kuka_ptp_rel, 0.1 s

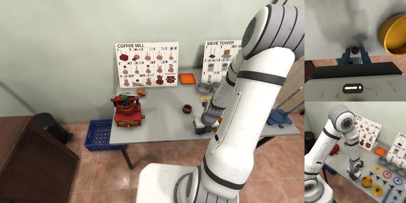R joints 15 30 141 1 9 -24, 380 -84 18, 0 0 -100, 14 -99 0, 32. Torso joints 485. Base. Camera 0 156 731, 63 5 -78, 8 -100 0

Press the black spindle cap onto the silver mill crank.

PTP_REL {A1 0.08, A2 0.16, A3 -0.12, A4 0.02, A5 -0.03, A6 -0.10}
